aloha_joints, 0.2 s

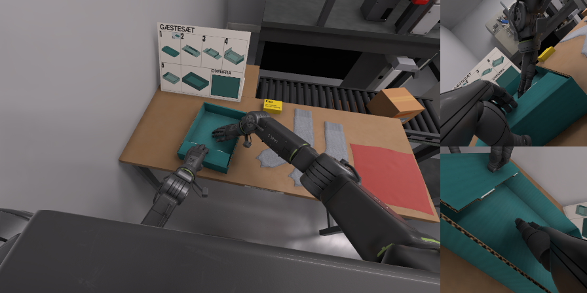R joints 47 6 -64 48 -110 49 133, 548 24 797, -1 -7 -100, 28 96 -7, 26, tips 46 87 62, 22 120 81, 4 130 82, -15 122 81, -33 101 75. L joints -22 10 -17 116 -15 -29 19, 423 118 855, 45 -7 -89, -87 15 -46, 45, tips 13 -11 104, 17 -68 105, 3 -69 105, -10 -69 102, -23 -70 91. Torso joints 818. Base. Head 8 59. Camera 119 10 1473, 51 7 -86, 14 -99 0
[-0.379, 0.170, -0.293, 2.021, -0.267, -0.510, 0.339, 0.56, 0.013, -0.011, 0.104, 0.017, -0.068, 0.105, 0.003, -0.069, 0.105, -0.010, -0.069, 0.102, -0.023, -0.070, 0.091, 0.822, 0.097, -1.120, 0.829, -1.924, 0.858, 2.313, 0.32, 0.046, 0.087, 0.062, 0.022, 0.120, 0.081, 0.004, 0.130, 0.082, -0.015, 0.122, 0.081, -0.033, 0.101, 0.075, 0.818, 0.000, 0.000, 0.000, 0.145, 1.027]

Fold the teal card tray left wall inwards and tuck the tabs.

[-0.376, 0.172, -0.295, 2.017, -0.264, -0.514, 0.342, 0.56, 0.013, -0.010, 0.104, 0.018, -0.068, 0.105, 0.003, -0.069, 0.106, -0.010, -0.069, 0.102, -0.023, -0.071, 0.091, 0.825, 0.094, -1.123, 0.825, -1.927, 0.862, 2.316, 0.31, 0.047, 0.087, 0.063, 0.022, 0.120, 0.081, 0.005, 0.129, 0.082, -0.015, 0.122, 0.081, -0.033, 0.101, 0.074, 0.818, 0.000, 0.000, 0.000, 0.145, 1.027]
